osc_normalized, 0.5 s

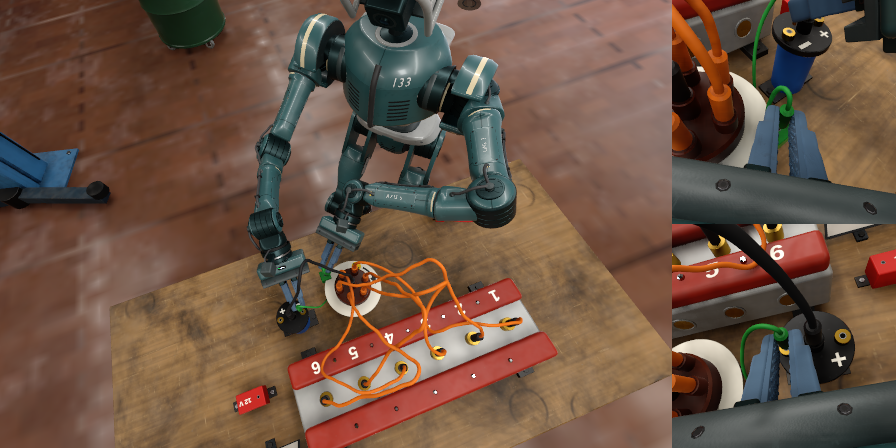R 668 59 958, 50 58 -64, 75 -66 -1, 10. L 547 66 926, 84 -2 -54, -3 -100 -1, 10. Base. Camera 731 259 1711, -35 -26 -90, -48 87 -7

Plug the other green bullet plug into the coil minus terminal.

[0.002, 0.015, -0.090, -0.013, -0.012, 0.000, 1.00, 0.013, 0.004, -0.091, -0.003, 0.014, 0.000, 0.99, 0.000, 0.000, 0.000]
